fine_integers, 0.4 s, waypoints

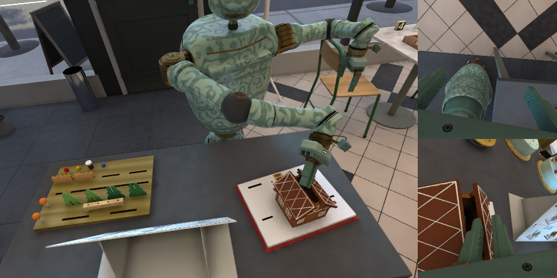R 593 -46 147, 45 -67 -59, -11 -70 71, 14. L 298 434 200, 0 0 -100, 88 -48 0, 110. Base. Camera 869 -467 763, -67 28 -69, 45 89 -7
59266,-4556,14696,22682,979,5973,1372,29788,43356,19964,-27019,-16004,74,11000,0,0,0

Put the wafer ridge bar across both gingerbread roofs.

56699,-9075,17308,23892,1703,5104,1372,29782,43295,19990,-27019,-16001,68,11000,-9,-3,-1
